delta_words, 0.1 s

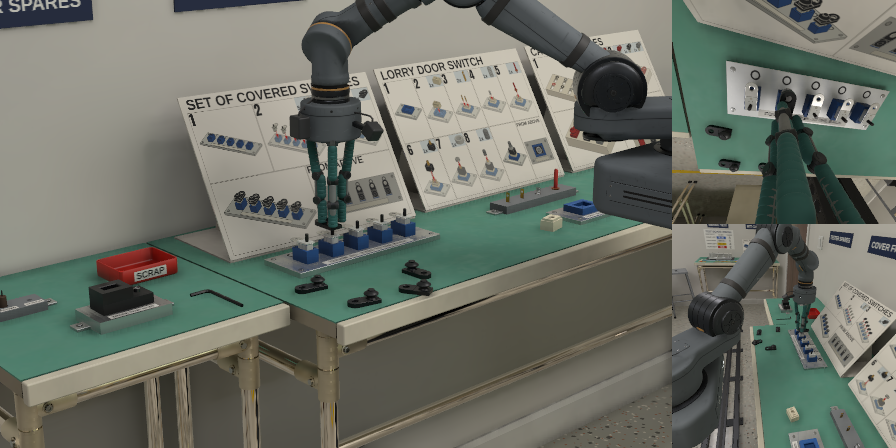R -16 524 1821, -1 100 1, -6 -1 100, 21. Base. Camera 601, -1 28 96, 100 2 0

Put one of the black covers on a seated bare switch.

R down 6 close 21 B500500500
